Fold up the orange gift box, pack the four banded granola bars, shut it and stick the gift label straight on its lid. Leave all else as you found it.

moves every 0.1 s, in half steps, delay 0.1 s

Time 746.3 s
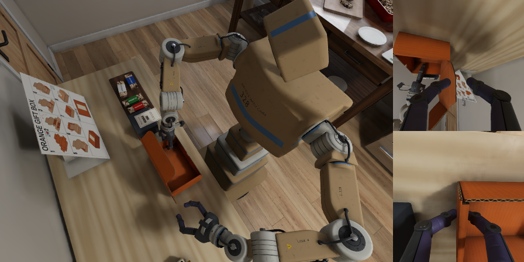C561 R474725351488598486554495416003t500491645i500511646e483638411 L499692271433558546444501417028t500523646i500478647e604640251

hold
hold
hold
hold
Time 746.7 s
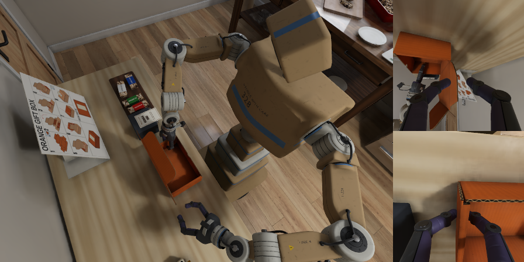C561 R474725351488598486554495416003t500491645i500511646e483638411 L498692271433558546444501417028t500523646i500478647e603640251

hold
hold
hold
Rt500508496i500486494
Rt500501500i500499500
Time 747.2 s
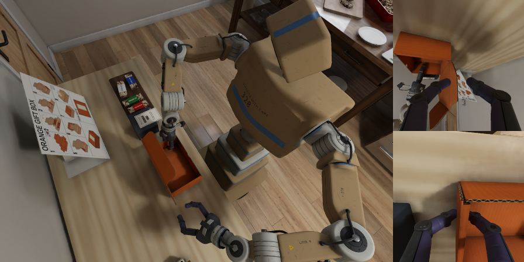C561 R474725351488598486554495416004t500491645i500511646e483638411 L499692271433558546444501417028t500523646i500478647e603640251

Rt500498500i500502500
Rt500496500i500504500
Rt500490500i500509500
Rt500488501i500510500
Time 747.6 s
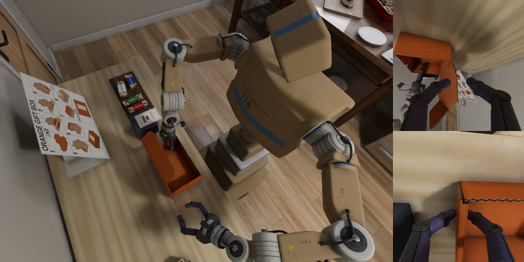C561 R474725351488598486554495416014t500485645i500516646e483638411 L499692271433558546444501417028t500523646i500478647e603640251

Ri500507500
Ri500503500
Rt500499500
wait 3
R501494504 L501492504
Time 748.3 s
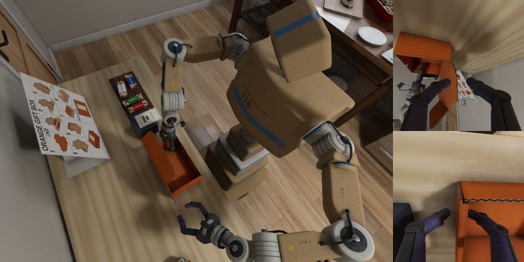C561 R474725351488598486554495416029t500477646i500523646e483638411 L499692271433558546444501417028t500523646i500478647e603640251

R501480504e498512501 L501480504e492504500
R501464502e496510501 L501462504e492502500
R501454504e499500498 L501452502e490492501
R503452503e501494498 L503452503e488488503
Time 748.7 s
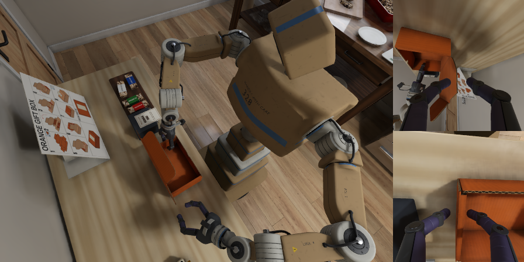C561 R474718350488598486554495416030t500477646i500523646e482639412 L499686271432558546444501417028t500523646i500478647e603640251

R501456504e503488495 L501454504e487486504
R503472503e503488495 L501470504e487490506
Re503494495 Le487502506
hold
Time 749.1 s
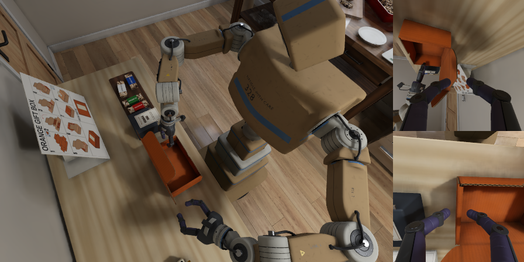C561 R474712351488598486554495416030t500477646i500523646e482637412 L499679271432558546444501417028t500523646i500478647e602638251

R501498504
R501496504
hold
R500488506
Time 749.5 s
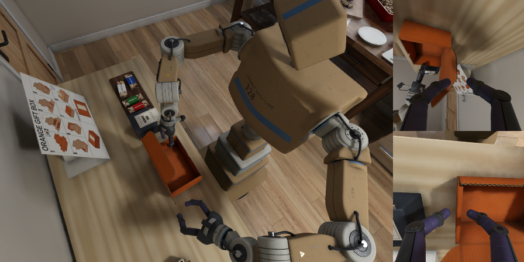C561 R474712351488598486554495416030t500477646i500523646e482637412 L499680271433558546444501417028t500523646i500478647e602638251

R496456516
R488430530t500492500i500507500e495432524
R469436559502500499500t500480500i500519500e490424546
R449458583505500496500t500471500i500530500e490434565
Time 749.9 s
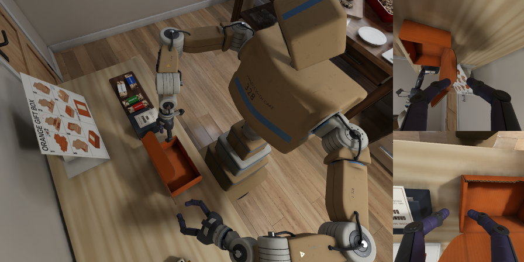C561 R470701357488598487554496416046t500468646i500530647e481626418 L499680271433557546444501417028t500523646i500478647e602638251

R438474595505500496500t500466500i500536500e493448569
R436480595505500496500t500472500i500529500e498454565
R440482594505500496500i500520499e502460558
R440480594506500498500t500492500e503472553
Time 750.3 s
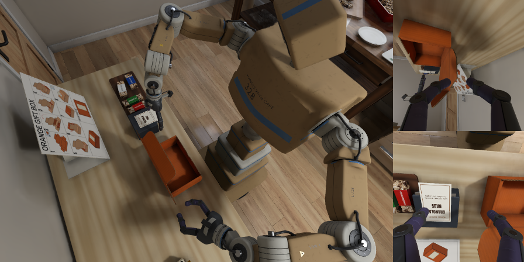C561 R457697377491599490554497416121t500431646i500568647e480615434 L499679271433558546444501417028t500523646i500478647e602638251

R438482595506500498500t500495499e501488548
R439482592506500498500e500498537
R439482592506500498500t500499500e502496530
R445484584t500501500e503492518
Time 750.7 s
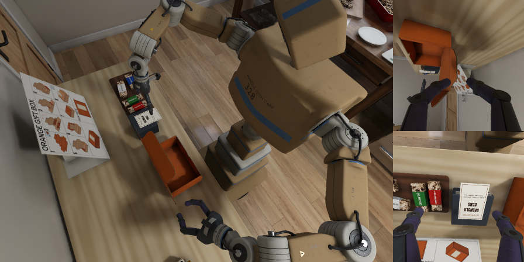C561 R443694397492600494554499416126t500426646i500572647e480613444 L499680271433558546444501417028t500523646i500478647e602638251

R469488551e499500504
R494494516e498502492
R502498501502500501500
hold
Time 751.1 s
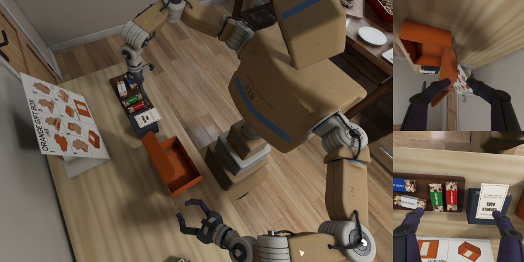C561 R439692404493600495554500416126t500427646i500572647e481612446 L499680271433558546444501417028t500523646i500478647e602638251

hold
hold
hold
R504496499
hold
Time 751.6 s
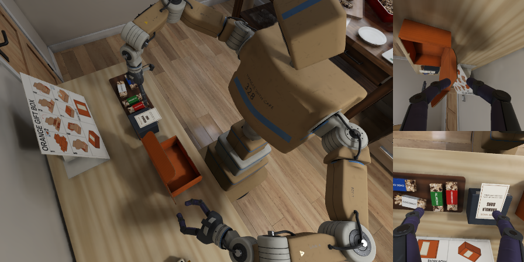C561 R439692403492600495554500416126t500427646i500572647e481612446 L499679271433558546444501417028t500523646i500478647e602638251

hold
R504498501
hold
hold
R501504502501518502500
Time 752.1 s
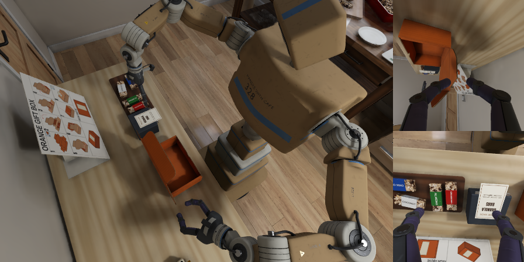C561 R439692403492600495554500416126t500427646i500572647e481612446 L499680271433558546444501417028t500523646i500478647e602638251

R495514504501546504500
R493522504500562506500e495510483
R493524504500568506500e496508478
R493522504500568506500
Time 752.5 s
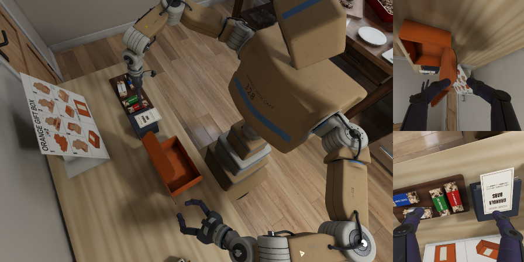C561 R437697404488599500516502401126t500427646i500572647e480614444 L499679271433558546444501417028t500523646i500478647e602638251

R493522504502568508500
R491522505502568508500
R492524502500568508500e496516457
R493524504502568508500e499514454
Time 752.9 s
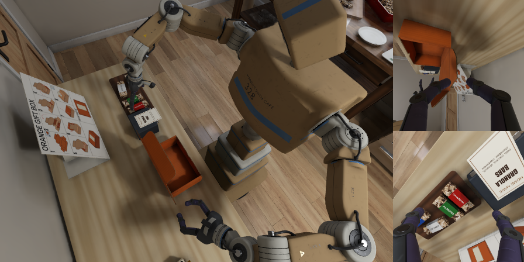C561 R435703405485598509465503406126t500427646i500572647e479618438 L499680271433558546444501417028t500523646i500478647e602638251

R491522505502566508500
R491524505500568506500
R490524503500568506500
R495516504502550506500
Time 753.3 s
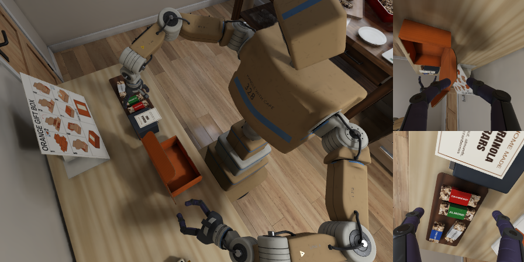C561 R432708405487598517424501436126t500427646i500572647e478624428 L499680271433558546444501417028t500523646i500478647e602638251

R501506504501522504500
hold
hold
R502502501
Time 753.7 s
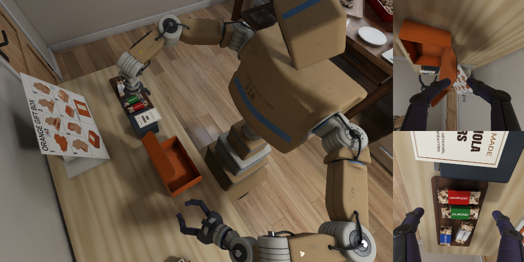C561 R432709406487597519418500443126t500427646i500572647e478625427 L499679271433558546444501417028t500523646i500478647e602638251

R502524501
R503548503
R501550504
R501538504
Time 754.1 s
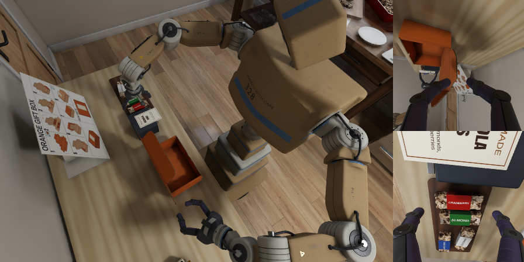C561 R431718406487597519418500443126t500427646i500572647e478631426 L499680271433558546444501417028t500523646i500478647e602638251

R505534503
R504532501
R504518501
R503504503
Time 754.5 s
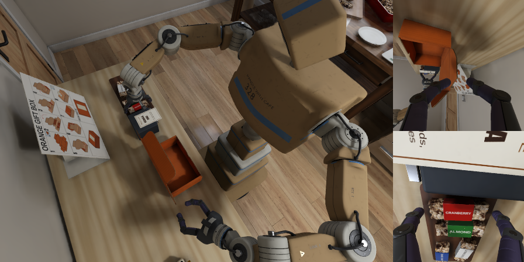C561 R431724405487597519418500443126t500427646i500572647e478635425 L499680271433558546444501417028t500523646i500478647e602638251

hold
Rt500505500i500495500
hold
Rt500505500i500495500
Rt500503500i500496500
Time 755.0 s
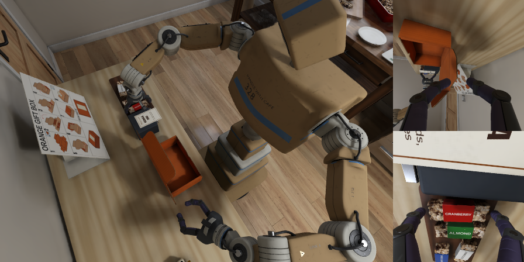C561 R431724406487597519418500443117t500433646i500567647e478635425 L499680271433558546444501417028t500523646i500478647e602638251

Rt500503500i500495500
Rt500503500i500496500
Rt500503500i500496500
Rt500503500i500496500
Rt500499500i500499500
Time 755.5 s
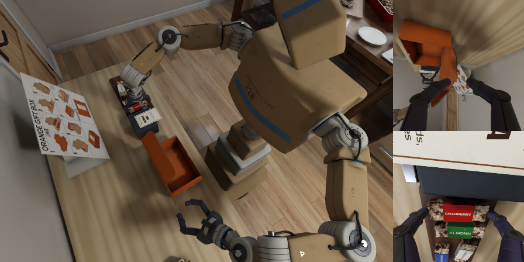C561 R431724406487597519418500443108t500436646i500561647e478635425 L499680271433558546444501417028t500523646i500478647e602638251

Rt500503501i500494501
Rt500507502i500488502
Rt500509502i500486502
hold
Rt500510501i500486501
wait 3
R506450498
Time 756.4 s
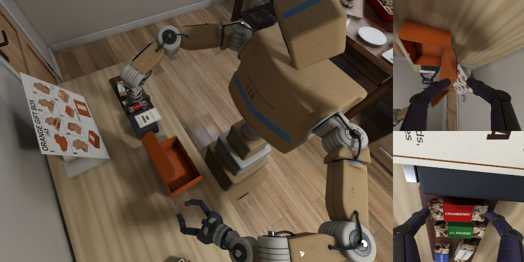C561 R431724406487597519418500443101t500440647i500558647e478635425 L499680271433558546444501417028t500523646i500478647e602638251

R509406495
R518394484500492500500e509426502
R528414475500480500500e513428494
R535440469501460502500
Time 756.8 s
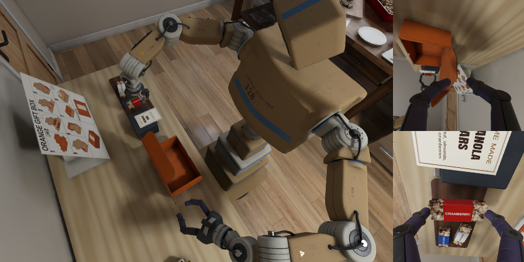C561 R434705402485597517422499437101t500440647i500557647e479620427 L499679271433558546444501417028t500523646i500478647e602638251

R538468466501442502500
R540484459501432502500
R542492457501432504500
R543496454501432504500
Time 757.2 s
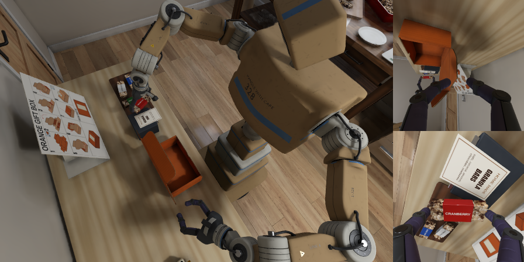C561 R442701393476597509459498409101t500440647i500557647e480614432 L499680271433558546444501417028t500523646i500478647e602638251

R545498454501430502500
R545498454501430502500
R546498451501430502500
R545498452499430502500
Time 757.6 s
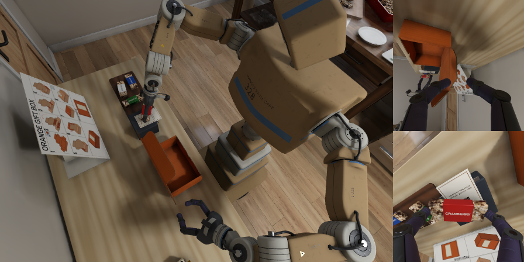C561 R451701382473596496510499401101t500440647i500557647e481613433 L499680271433558546444501417028t500523646i500478647e602638251

R542498451499432502500
R542496442501444502500
R546498429501456502500
R553498410498476501500e517498422
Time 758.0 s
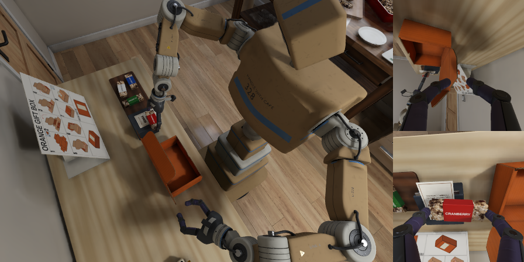C561 R460701368475596485551500414101t500440647i500557647e481613428 L499679271433558546444501417028t500523646i500478647e602638251

R558498396498492501500
R557498388
R554500389500500500500
R552502391
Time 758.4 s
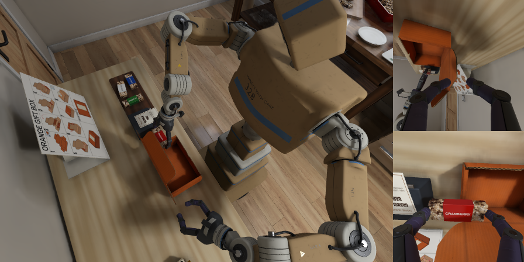C561 R472702344475596484554500416101t500440647i500557647e489614405 L499680271433558546444501417028t500523646i500478647e602638251

R549508396
R538536416
R525566441
R510588468
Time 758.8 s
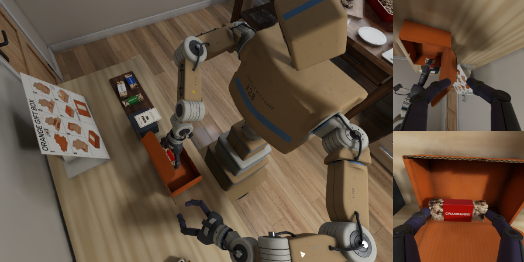C561 R480710325476596485554500416101t500440647i500557647e501623387 L499680271432558546444501417028t500523646i500478647e602638251

R499590490e520566474
R496568501
R497542505t500506501i500490501
R500522506t500502500i500497500
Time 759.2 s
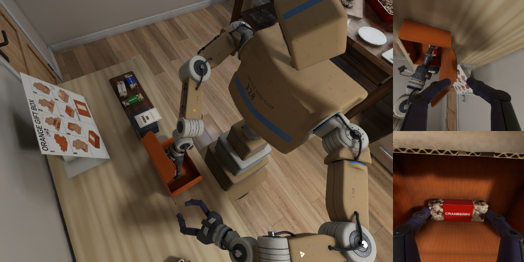C561 R480725323476596484554500416101t500440647i500557647e504634383 L499680271433558546444501417028t500523646i500478647e602638251

Rt500499500i500501500
Rt500497500i500503500
Rt500495500i500505500
Rt500492500i500512500
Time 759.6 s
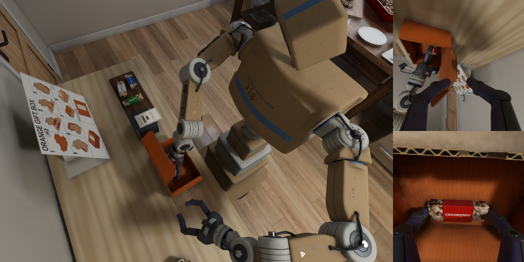C561 R480726323475596484554500416109t500436646i500561647e504635383 L499680271433558546444501417028t500523646i500478647e602638251

Rt500493500i500509500
hold
hold
hold
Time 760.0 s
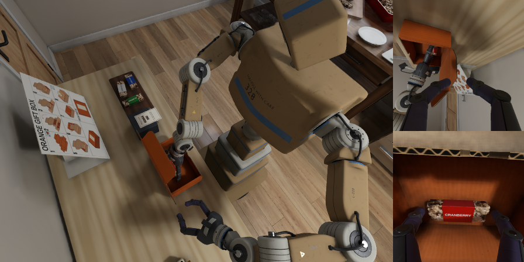C561 R480726323475596484554500416125t500429646i500570647e504634383 L499680271433558546444501417028t500523646i500478647e602638251

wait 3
R502496506
R500496508
hold
hold
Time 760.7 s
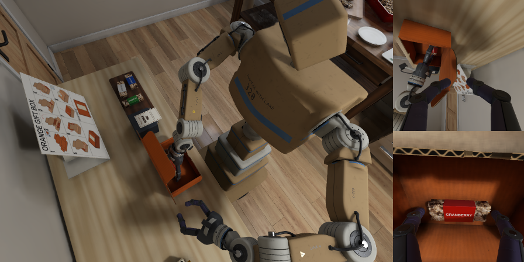C561 R480726323475596484554500416125t500429646i500570647e503634384 L499680271433558546444501417028t500523646i500478647e602638251

hold
R502444508
R502394516
R494382537
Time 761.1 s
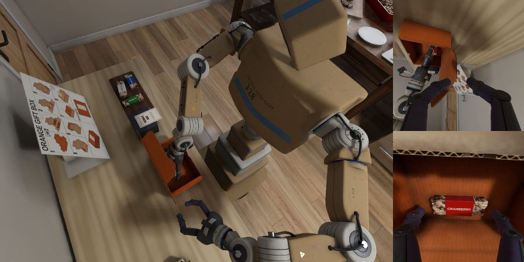C561 R480715324475595484554500416125t500429646i500570647e501626386 L499680271433558546444501417028t500523646i500478647e602638251

R482400559t500499500i500502500
R463436590
R451474614
R446492626
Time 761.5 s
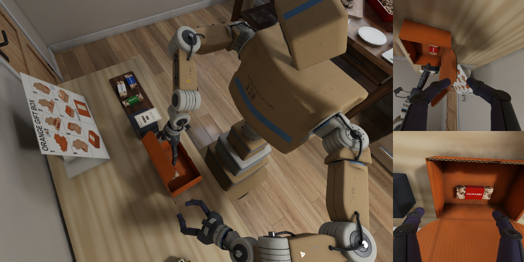C561 R473702341475595483554500416126t500428646i500572647e490615404 L499680271432558546444501417028t500523646i500478647e602638251

R446496624e452488609
R444496624e464490608
R444494618502504499500
R441496608501520498500
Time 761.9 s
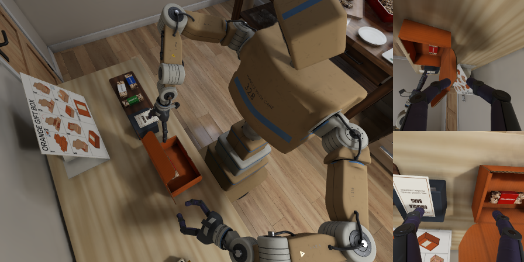C561 R461701367475595484553500415126t500427646i500572647e481613429 L499680271433558546444501417028t500523646i500478647e602638251

R441496594501540498500
R442498581501558498500
R442496575499568498500
R439496571499574498500e499504502
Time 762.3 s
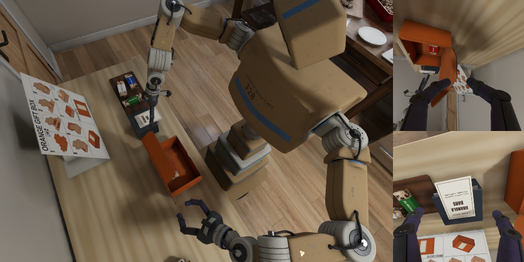C561 R448701386473596494517498401126t500428646i500572647e480615439 L499680271433558546444501417028t500523646i500478647e602638251

R439496569501572498500
R438498568501572496500
R442502566499572496500
R443508568499574498500
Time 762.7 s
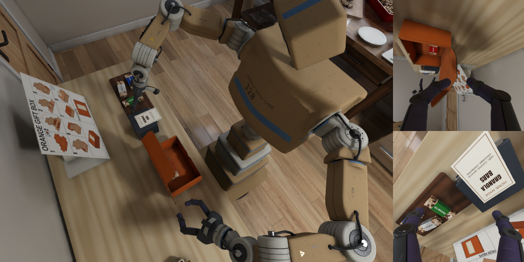C561 R434701401477597508463498407126t500428646i500572647e479617438 L499680271433558546444501417028t500523646i500478647e602638251

R446518567502570499500
R450530566501570498500
R459538562499568498500
R476524540500544500500e503540445
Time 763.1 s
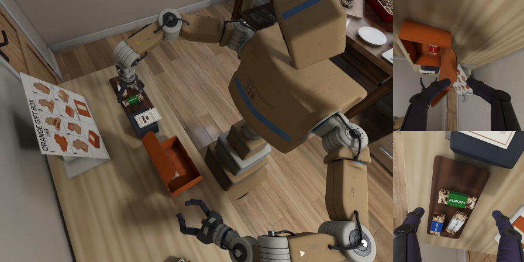C561 R423708415487598518421501439126t500428646i500572647e478627428 L499680271433558546444501417028t500523646i500478647e602638251

hold
hold
hold
hold
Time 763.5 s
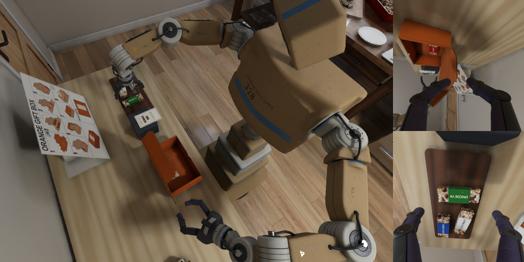C561 R422709417488597519417500444126t500428646i500572647e478628426 L499679271432558546444501417028t500523646i500478647e602638251

hold
hold
R508498500
hold
R507498502
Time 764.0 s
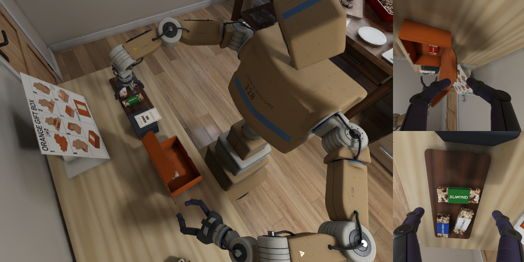C561 R422709416487597519417500444126t500428646i500572647e478627426 L499680271433558546444501417028t500523646i500478647e602638251

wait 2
R505526503
R505552503
R505554503
R505544503
